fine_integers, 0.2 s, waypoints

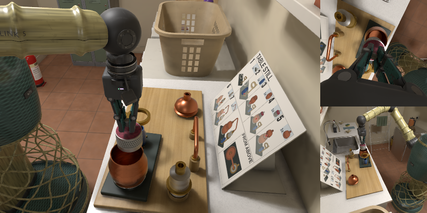R 683 -315 244, -1 0 -100, -100 -6 1, 13. Camera 798 -752 647, -6 78 -63, 100 8 1
68319,-31487,24374,22819,-21574,-118,1335

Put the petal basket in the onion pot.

67915,-33100,23459,22781,-21545,-81,0
